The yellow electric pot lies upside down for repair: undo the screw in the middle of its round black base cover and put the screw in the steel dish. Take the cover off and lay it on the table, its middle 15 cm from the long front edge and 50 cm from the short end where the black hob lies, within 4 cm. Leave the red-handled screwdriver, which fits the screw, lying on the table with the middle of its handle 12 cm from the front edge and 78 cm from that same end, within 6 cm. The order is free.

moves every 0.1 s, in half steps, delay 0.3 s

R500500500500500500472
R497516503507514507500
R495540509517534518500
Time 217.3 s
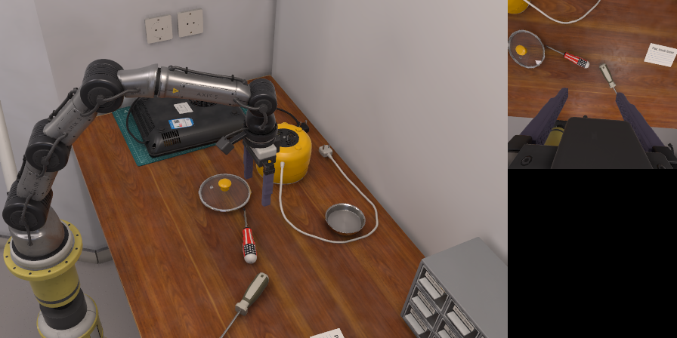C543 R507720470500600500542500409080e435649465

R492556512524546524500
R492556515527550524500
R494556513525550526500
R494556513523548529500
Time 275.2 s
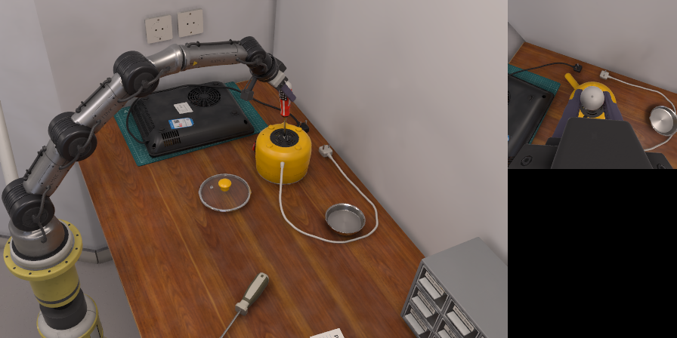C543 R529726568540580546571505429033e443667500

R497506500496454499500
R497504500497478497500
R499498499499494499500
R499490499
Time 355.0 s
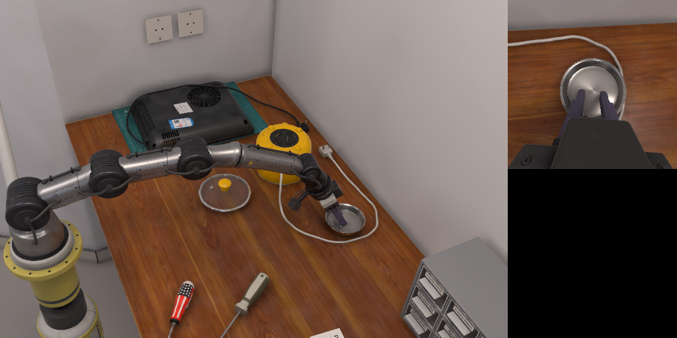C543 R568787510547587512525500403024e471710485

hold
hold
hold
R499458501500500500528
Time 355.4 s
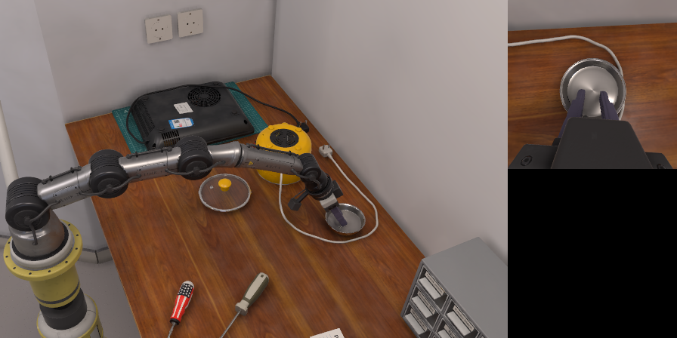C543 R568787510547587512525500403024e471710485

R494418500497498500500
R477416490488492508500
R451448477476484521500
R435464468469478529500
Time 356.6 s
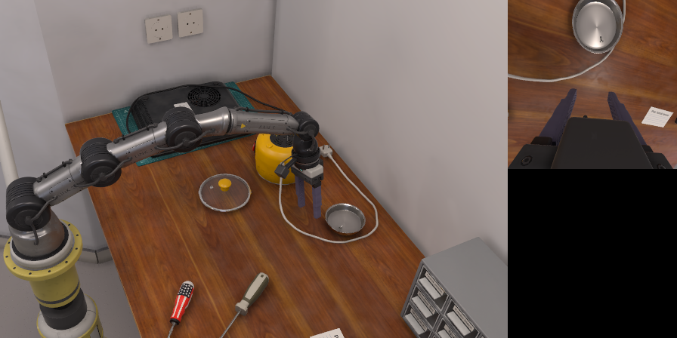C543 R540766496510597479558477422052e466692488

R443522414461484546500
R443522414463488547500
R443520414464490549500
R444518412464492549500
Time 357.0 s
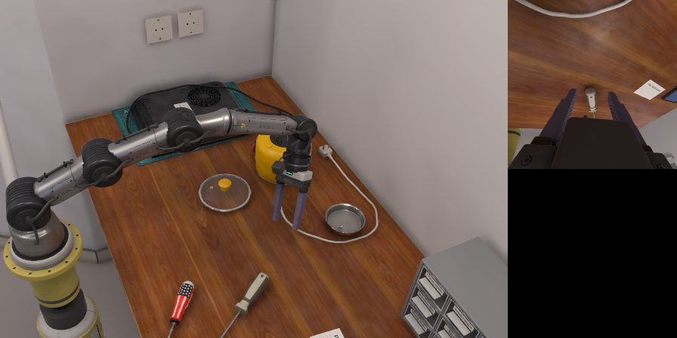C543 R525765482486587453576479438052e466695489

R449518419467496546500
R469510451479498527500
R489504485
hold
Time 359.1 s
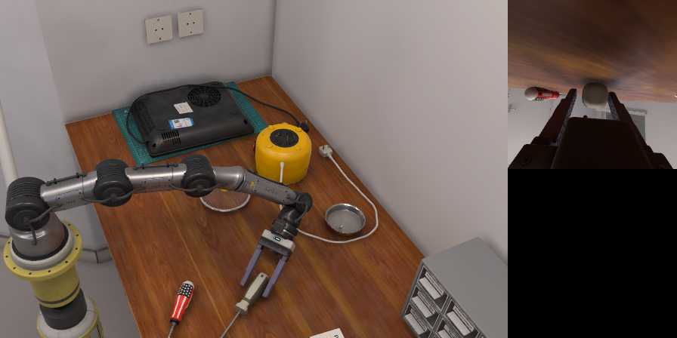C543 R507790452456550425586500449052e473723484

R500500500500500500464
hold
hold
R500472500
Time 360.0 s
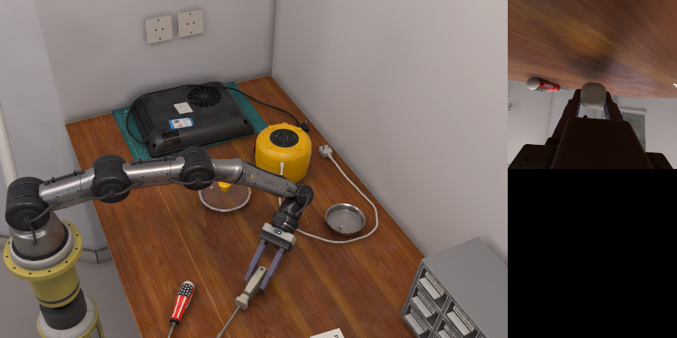C543 R507781452456550425586499449033e473717484

R504414547498504466500
R505422563497508452500
R507424570497508446500
R508424572498510445500
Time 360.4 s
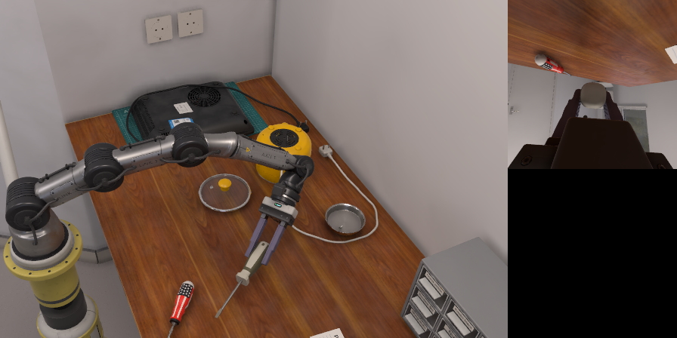C543 R508761456461554425585490448033e469700485

R507424573503512446500
R507424573507512447500
R508424575510512450500
R508424575513514450500
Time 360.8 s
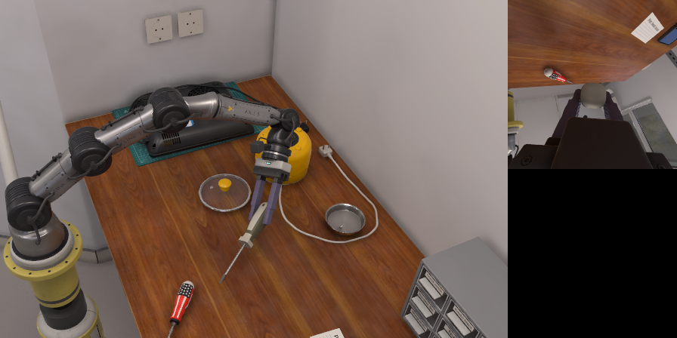C543 R509745472480565426570457443033e459682491

R507424573514514451500
R507426576514514451500
R503442586520516454500
R499462594526516456500
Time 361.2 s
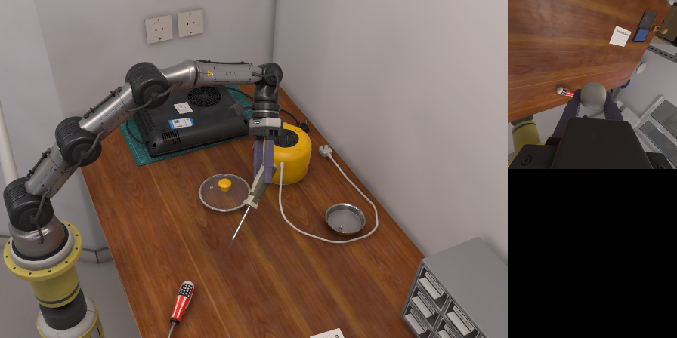C543 R511728488501574433544440433033e449670496

R496484601527518457500
R493496607528518460500
R492502611529518462500
R492500614532518461500
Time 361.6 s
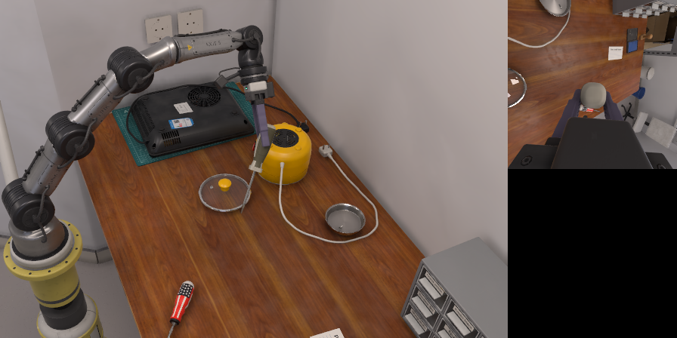C543 R511717507520581444513442420033e440663500

R490500612536518465500
R490500612540518471500
R492498611542518474500
R493500609542518474500
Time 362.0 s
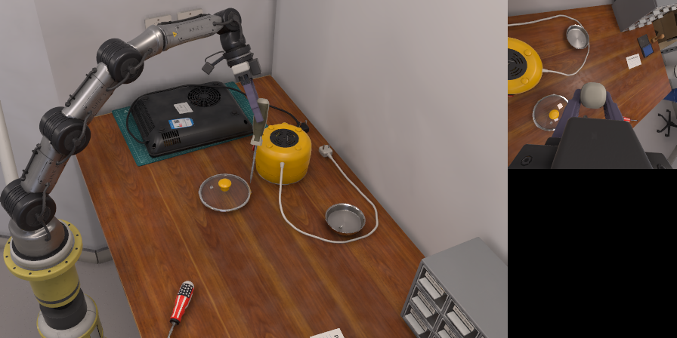C543 R510717532538583459486461409033e433663507

R498502598537516477500e486506528
R506504580526512483500
R519506557515506489500
R528508541
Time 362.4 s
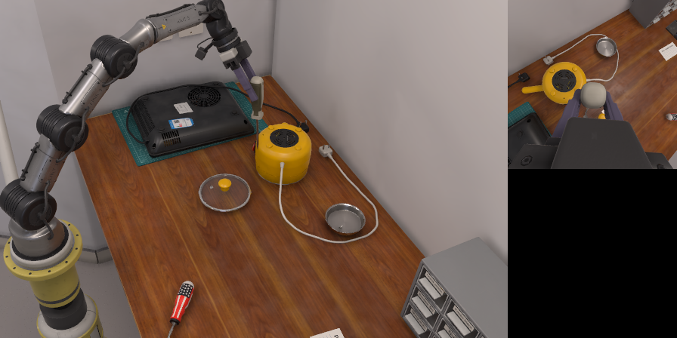C543 R508717556551584479469495405033e429664513

R531510531
R531510525
R519506515
hold
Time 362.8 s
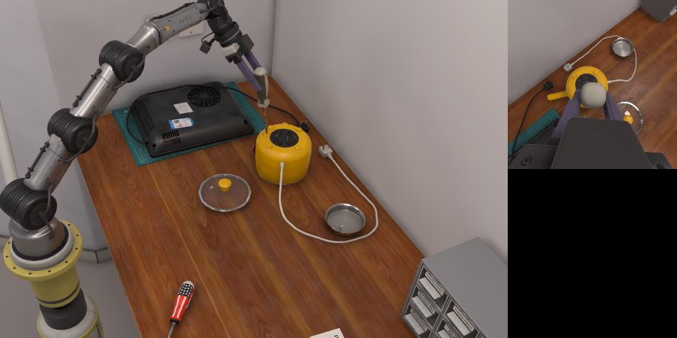C543 R512719568555582485465506407033e431672520

hold
R500500500
hold
hold
R504502496503500503500
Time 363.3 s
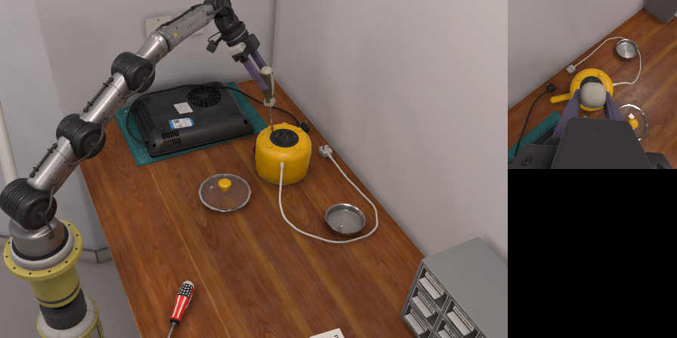C543 R516720571555582485465506407033e435682525

R508506491507500507500
R509508490507500507500
R508510494505498507500
R505510497
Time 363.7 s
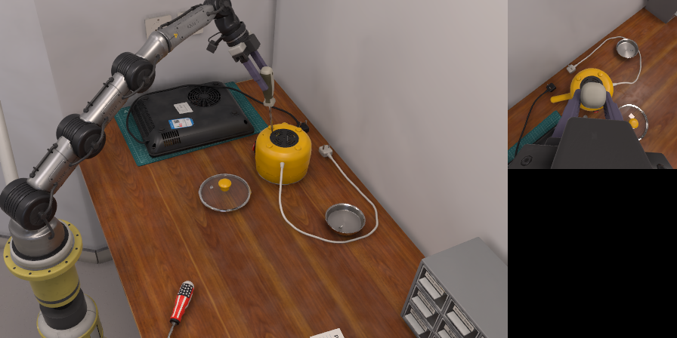C543 R516720571555582485465507407033e436681525

R501510499
hold
hold
hold
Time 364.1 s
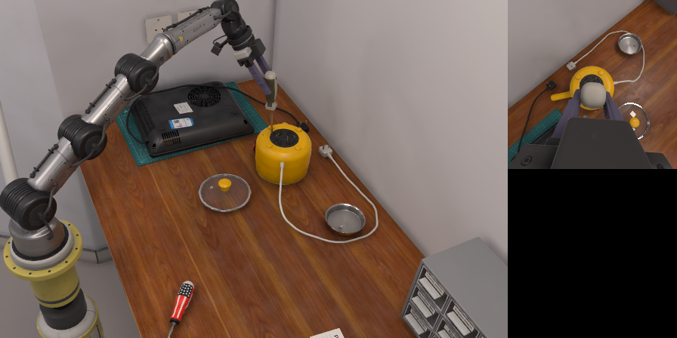C543 R518722569551585489465509407033e438681522

R500502500
R499496501
R495496503
R492496503
R495500503
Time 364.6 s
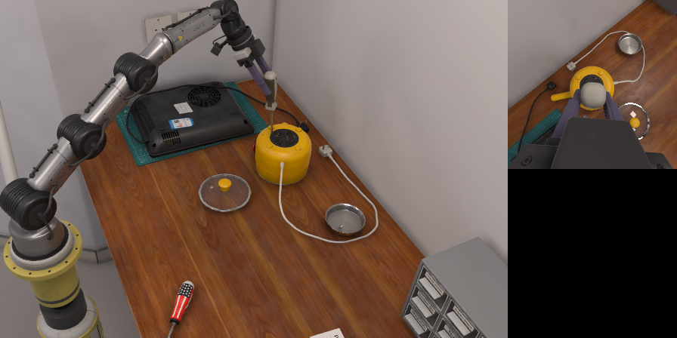C543 R518722569551585489465509407033e438680522

R497502500
R500506500
R500508500
R500510500
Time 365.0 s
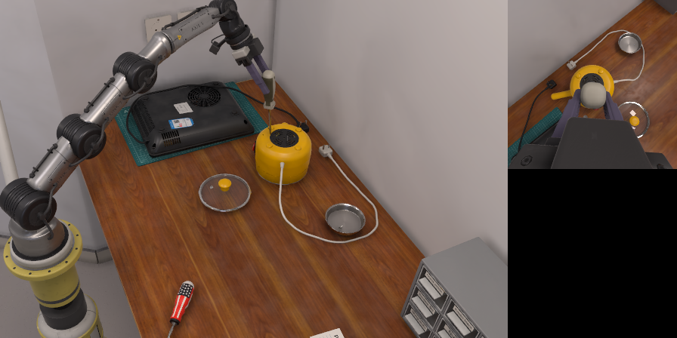C543 R517722569551585489465508407033e437680523

hold
hold
R503506500
R503504500
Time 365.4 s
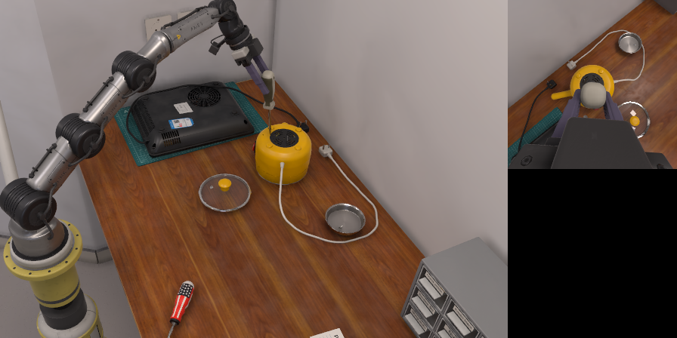C543 R516722569551585489465509407033e436679522

R501500499
R500498500
R501498499
R503498500
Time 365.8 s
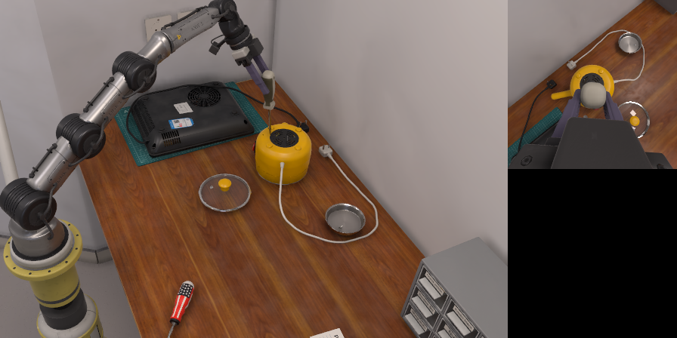C543 R516722569551585489465509407033e437680522

hold
R500502500
R500506500
R500508500
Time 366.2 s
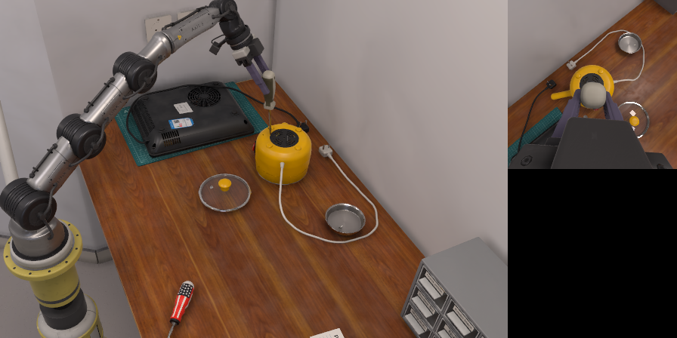C543 R517722569551585489465508407033e437680522

hold
hold
R500506500
R500502500
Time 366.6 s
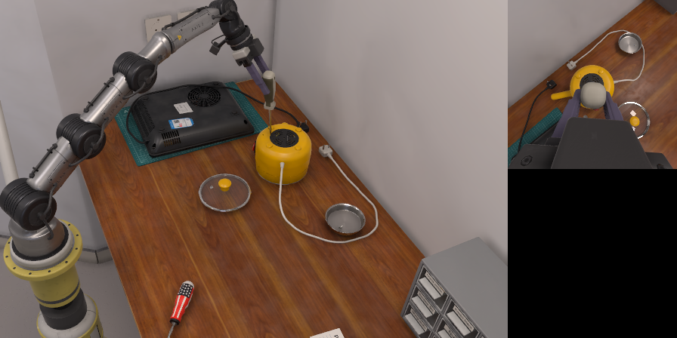C543 R517722569551585489465509407033e437680522

R501500501
R500498500
R500496500
hold
R500500500
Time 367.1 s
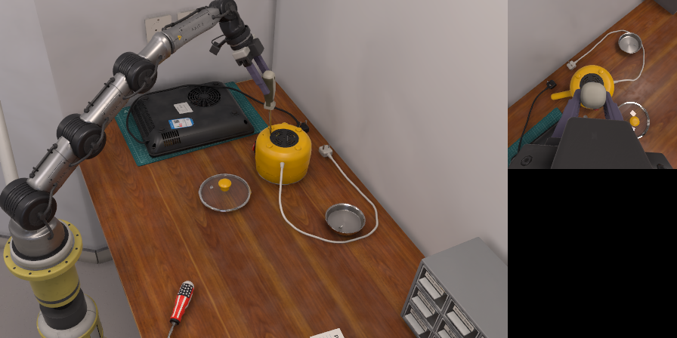C543 R517722569551585489465508407033e437680522

R500502500
R500504500
R500508500
hold
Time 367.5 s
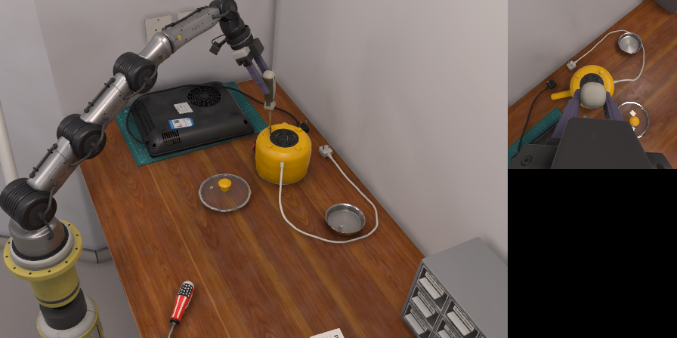C543 R517722569551585489465508407033e437680522

hold
R501506501
R501502501
R500500500
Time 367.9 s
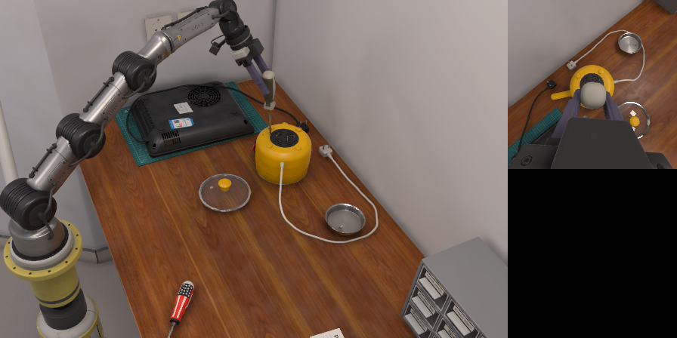C543 R517722569551585489465509407033e437679522

R500498500
hold
R503498500
hold
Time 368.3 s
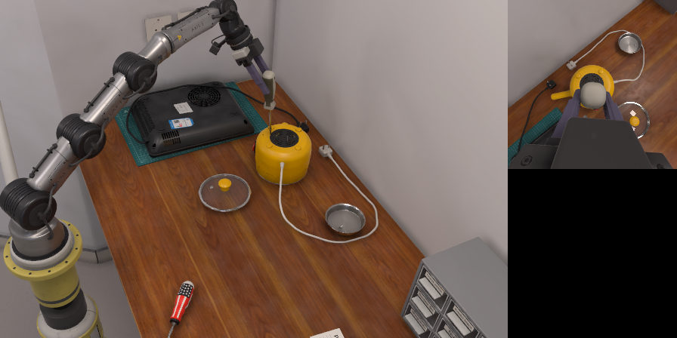C543 R517722569551585489465508407033e437680522

R500502500
R500506500
R500508500
hold
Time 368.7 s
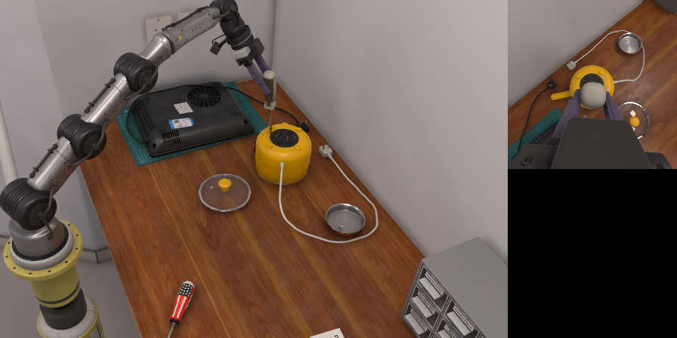C543 R517722569551585489465508407033e437681523

hold
R496504504498500496500
R489504509494500492500
R481506515491502486500
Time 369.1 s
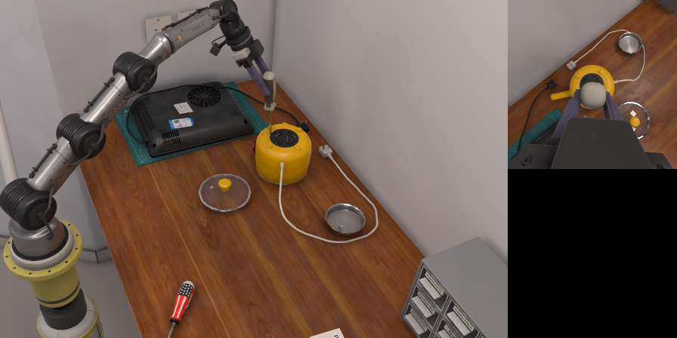C543 R517722569551585489465509407033e437680522

R474508517489502482500
R471510520488500481500
R470510521486500482500
R470512521486502482500
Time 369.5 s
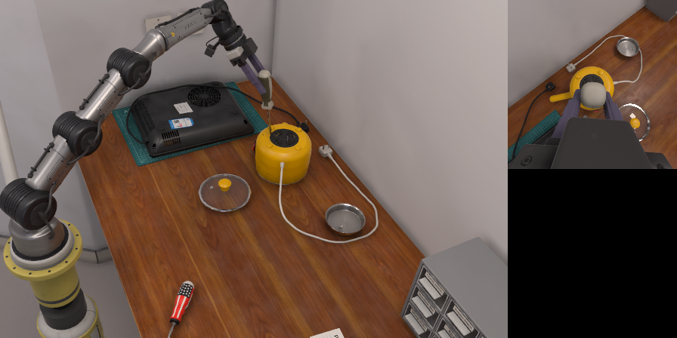C543 R514723572558580484465506407033e434678524

R470514521488502481500
R471516517489500482500
R472516513492500482500
R472518510495500482500
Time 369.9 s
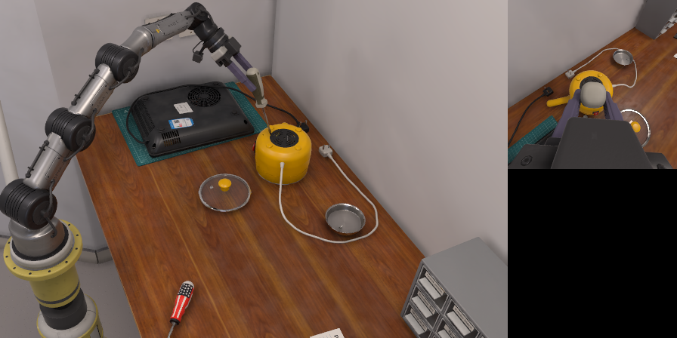C543 R507724576570567475465502406033e426678529

R472518510495500482500
R475518510493500483500
R479518508494500486500
R481518507495500488500
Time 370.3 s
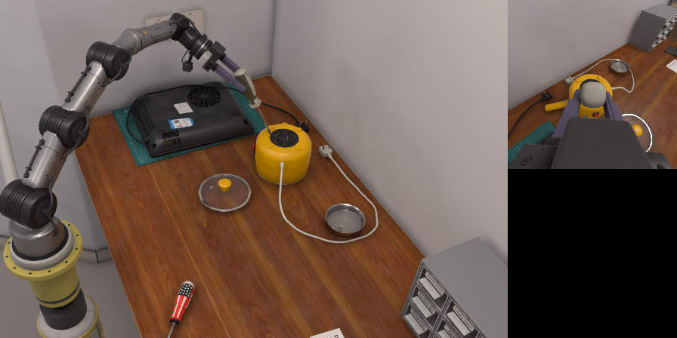C543 R501727579580553470465501406033e420680533

R483516507497500489500
R496504502500500500500
R512490495505500512500
R525482490508500521500
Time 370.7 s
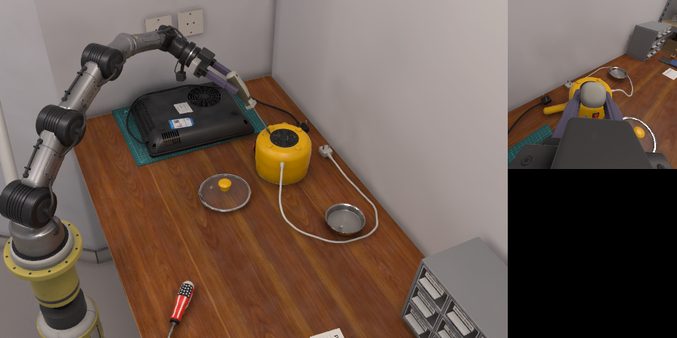C543 R496730581586540468465501406033e416683536

R528482490508500524500
R529482489508500524500
R529484489510500522500
R530486487511498521500
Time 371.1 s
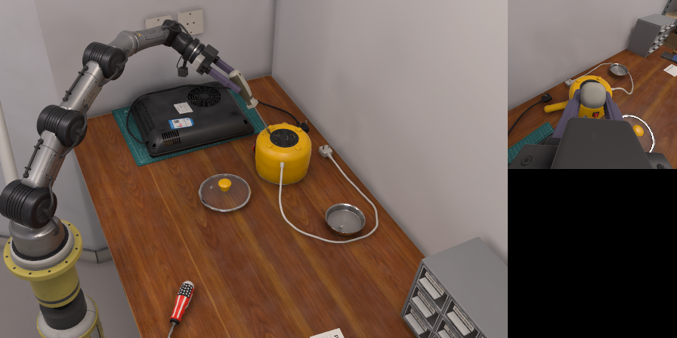C543 R499728580581550469465500406033e417681535

R529486486510498519500
R532488483512498519500
R531488480514498520500
R533490478515498519500
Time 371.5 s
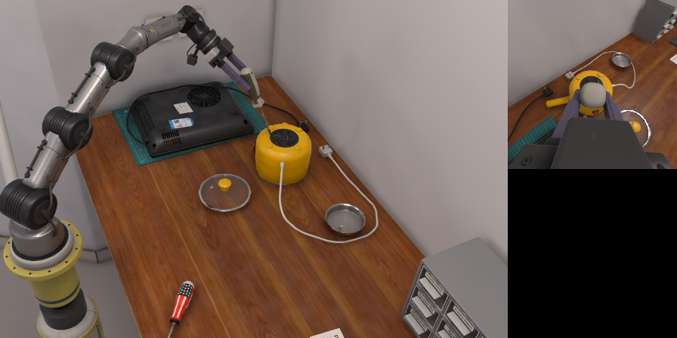C543 R505725577571566474465501406033e423679531

R533492478514500518500
R533492478514500518500
R530496479514500518500
R520500486508500510500
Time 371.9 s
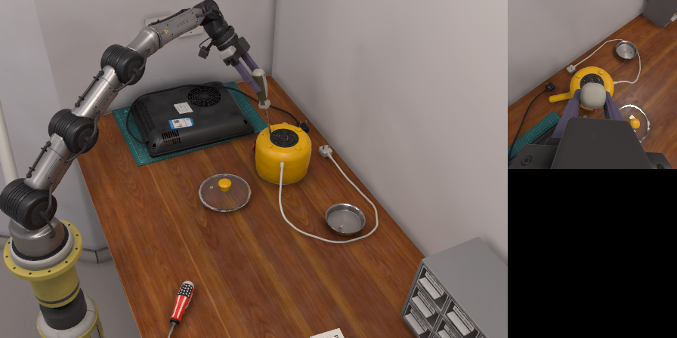C543 R512723572559579483466506406033e430677526

R505504497
R489506509492500490500
R475506518485500481500
R469508523483502477500
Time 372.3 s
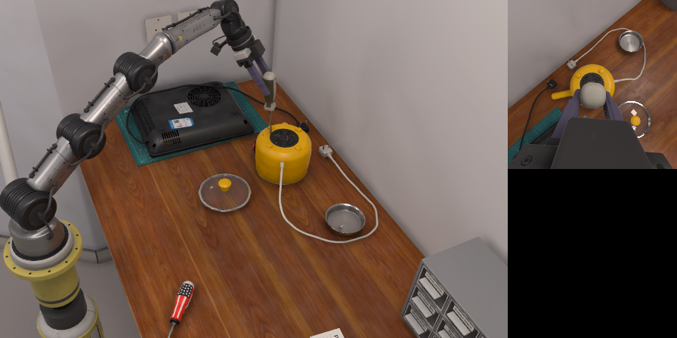C543 R517722569550586490465509407033e437680522

R470510521485502478500
R470512521486502480500
R469514520486502480500
R467516519487502478500
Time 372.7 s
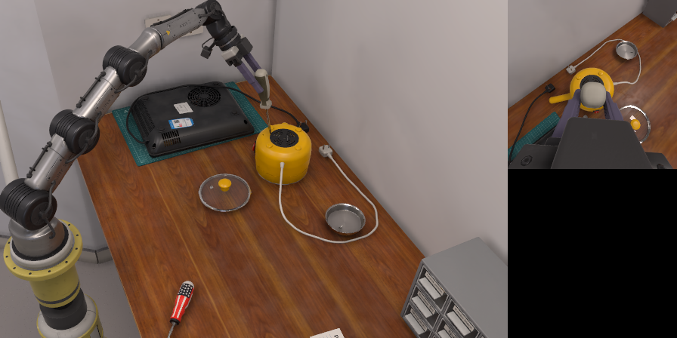C543 R512723573562576481465505406033e431678525

R467520516487500478500
R465522515489500477500
R464524513490500475500
R468526512492500476500
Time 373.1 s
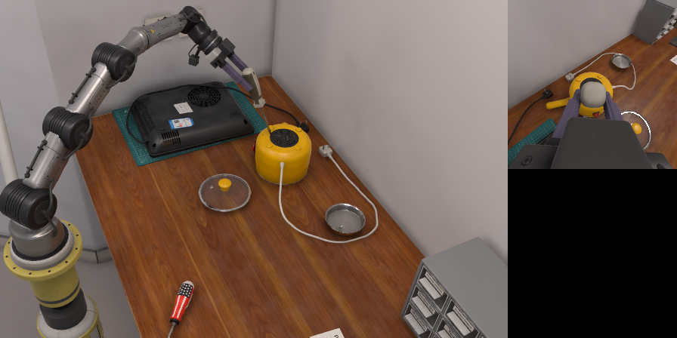C543 R505725577574561473465501407033e424679531

R471526511492500479500
R472528510492500479500
R474530509490500478500
R478530507492500479500
